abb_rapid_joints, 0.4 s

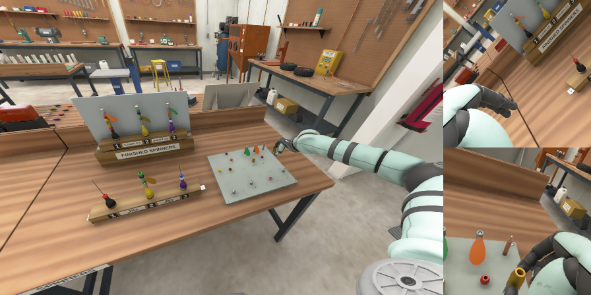R joints 44 87 -50 88 77 -38 80, 572 -480 85, 24 34 -91, 82 -57 0, 4, tips 15 26 90, 15 48 92, 6 37 53. L joints -35 84 80 132 130 -105 64, 307 400 318, 0 0 -100, -100 0 0, 81, tips 13 10 103, 18 -89 104, 3 -90 105. Torso joints 227. Base. Head -20 32. Camera 152 -31 550, 72 -29 -63, -34 -94 5
T_ROB_R: MoveAbsJ [43.9,86.6,-50.4,88.0,77.2,-38.2,79.9], vmax, fine, tool0;
T_ROB_R: g_MoveTo 3.7;
T_ROB_R: Set_thumb [15.1,26.4,90.3];
T_ROB_R: Set_index [15.3,48.2,91.9];
T_ROB_R: Set_middle [5.8,37.1,53.3];
T_ROB_L: MoveAbsJ [-35.3,83.9,80.3,132.3,130.5,-104.7,64.3], vmax, fine, tool0;
T_ROB_L: g_MoveTo 80.6;
T_ROB_L: Set_thumb [12.7,10.3,103.3];
T_ROB_L: Set_index [17.8,-89.0,104.3];
T_ROB_L: Set_middle [3.5,-89.5,105.3];
Set_torso [227.1];
Set_base [0.0,0.0,0.0];
Set_head [-20.2,31.6];

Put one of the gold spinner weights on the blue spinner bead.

T_ROB_R: MoveAbsJ [47.8,85.8,-48.8,100.6,75.1,-46.6,86.6], vmax, fine, tool0;
T_ROB_R: g_MoveTo 0.0;
T_ROB_R: Set_thumb [14.7,32.1,87.7];
T_ROB_R: Set_index [16.3,42.5,89.2];
T_ROB_R: Set_middle [5.8,37.1,54.0];
Set_base [-0.1,0.0,0.0];
